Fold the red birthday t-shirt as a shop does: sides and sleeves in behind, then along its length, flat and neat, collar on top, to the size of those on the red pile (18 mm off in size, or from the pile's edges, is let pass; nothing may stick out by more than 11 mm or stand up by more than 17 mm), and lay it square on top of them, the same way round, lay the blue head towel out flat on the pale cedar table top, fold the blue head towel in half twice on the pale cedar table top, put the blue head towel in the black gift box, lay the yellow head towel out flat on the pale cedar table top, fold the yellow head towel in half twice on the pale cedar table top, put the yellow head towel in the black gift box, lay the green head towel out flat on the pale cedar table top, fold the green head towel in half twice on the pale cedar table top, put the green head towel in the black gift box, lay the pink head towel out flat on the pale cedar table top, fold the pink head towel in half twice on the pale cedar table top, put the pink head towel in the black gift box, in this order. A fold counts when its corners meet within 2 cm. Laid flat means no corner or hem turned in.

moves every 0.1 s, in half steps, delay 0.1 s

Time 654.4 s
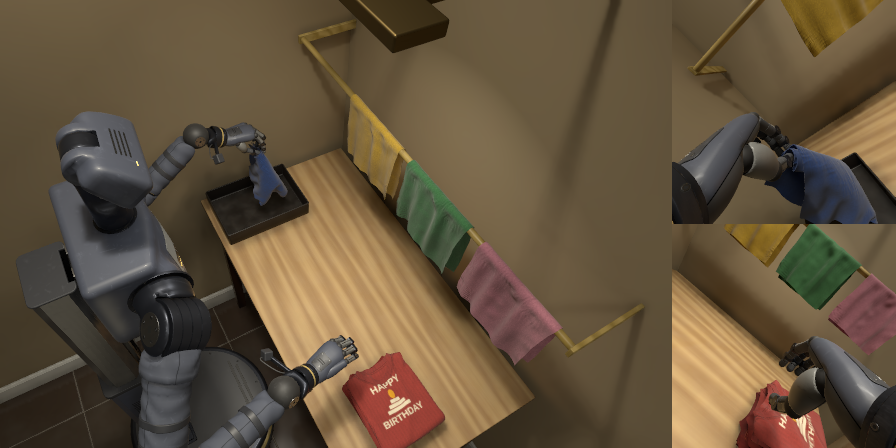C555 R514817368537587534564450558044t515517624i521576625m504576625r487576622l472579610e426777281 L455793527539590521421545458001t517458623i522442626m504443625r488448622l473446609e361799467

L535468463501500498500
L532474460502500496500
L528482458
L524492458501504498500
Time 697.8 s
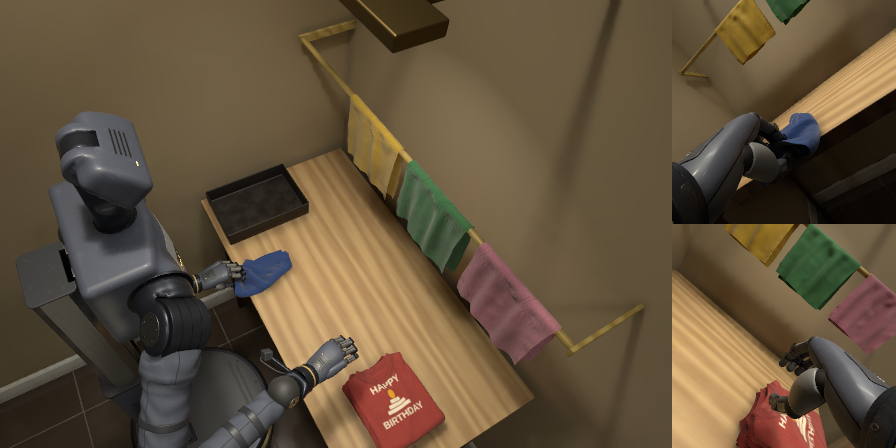C555 R514817368537587534564450558044t515517624i521576625m504576625r487576622l472579610e426777281 L437866449555578530431563464004t516458621i520440624m504437624r487439622l472437609e335792445

L503494504r500502500l500502500
L503494504t501495499i500505499m500503500
L504496502r500502500l500502500
L502498501t500494498i500506498m500503499r500502500l500502500
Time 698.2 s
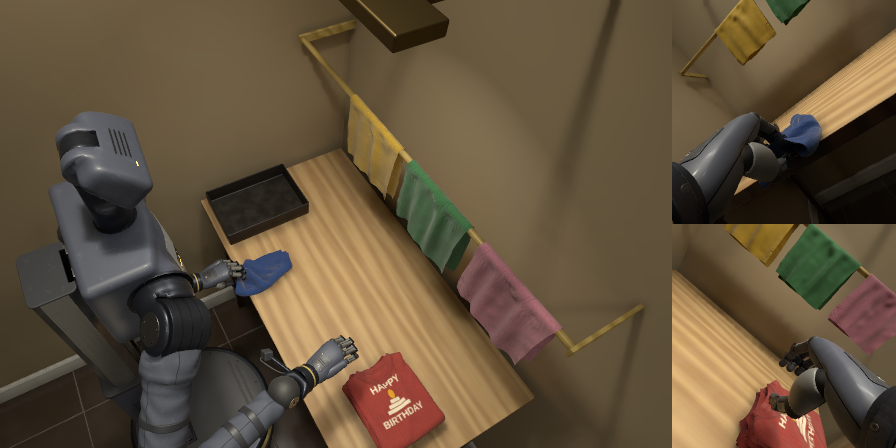C555 R514817368537587534564450558044t515517624i521576625m504576625r487576622l472579610e426777281 L437865450555578530431563464002t516457621i521441624m504439624r487441622l472439609e335792445

Lr500502500l500502500
Li500507498
Lt501493498
hold
Lr500501500l500501500
Lm500503500r500502500
Lt500493497i500508498
L502496501499500502500l500501500
L505490503496500503500t500492497m500503499e493496490
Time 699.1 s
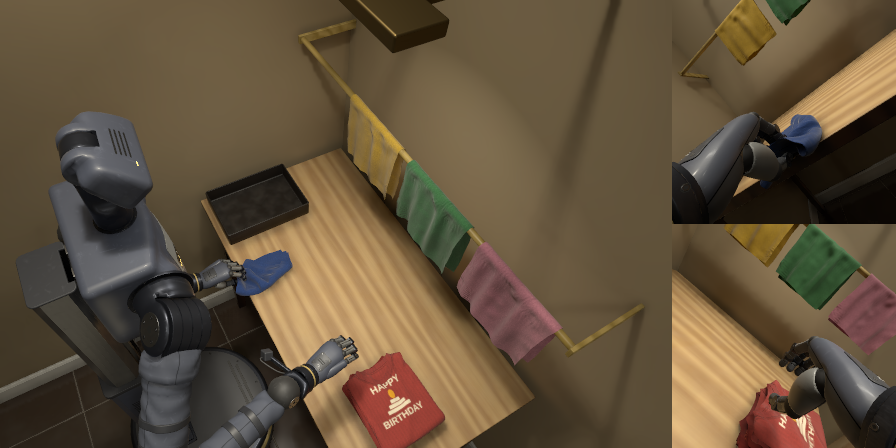C555 R514817368537587534564450558044t515517624i521576625m504576625r487576622l472579610e426777281 L438864450555578530431563464001t516457622i521441625m504440625r487444622l472442609e335792445

L510482507495500506500m500503499r500501500l500501500e489494486
L514474509496500509500i499508498e485492480
L518466513494500513500t500491497m500503499r500501500
L522458515491500515500i499508497r500502500l500501500
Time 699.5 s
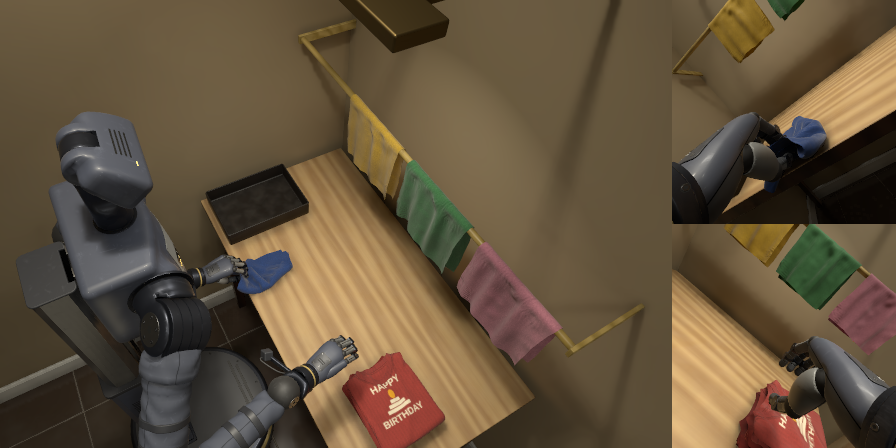C555 R514817368537587534564450558044t515517624i521576625m504576625r487576622l472579610e426777281 L440859452549583527427556461001t516458622i521442625m504441625r487444622l472443609e332790440

L526452514491500515500t501490496i499509497m500503499e495492445
L528450515494500513500t501489496e502498472
L528450515495500511500e506504511
L527454517496500509500m500503499l500501500
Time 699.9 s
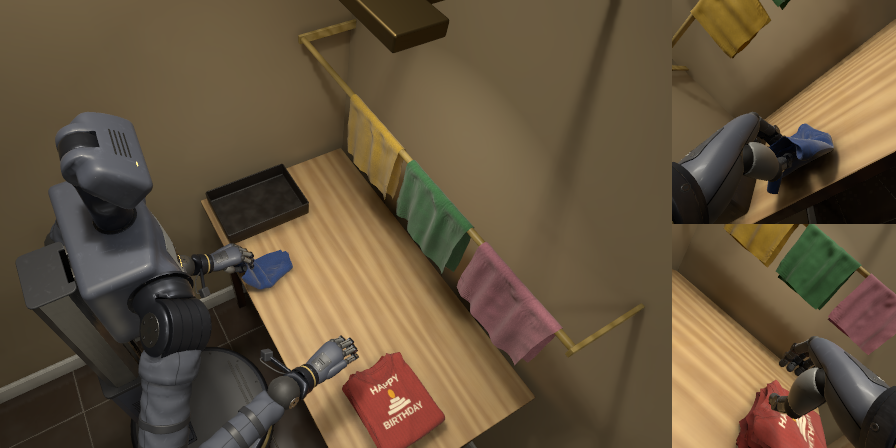C555 R514817368537587534564450558044t515517624i521576625m504576625r487576622l472579610e426777281 L446849454541589522422546458001t516458622i520442625m504442625r487446622l472444609e332790435

L528456515496500509500m500504499
L528456515496500509500r500501499
L530454512494502508500
L530454512495500506500i500510497
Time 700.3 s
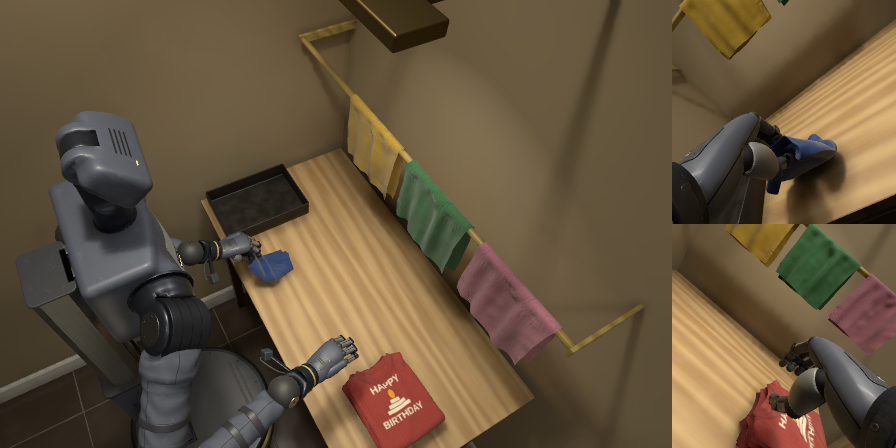C555 R514817368537587534564450558044t515517624i521576625m504576625r487576622l472579610e426777281 L452840458535592518419540457001t516458622i520442625m504442625r487446622l472445609e335793446

L529454514497500507500
L529456514496500509500t501488496r500501500
L529456514496500509500l500501500
L531456514497500507500m500504498
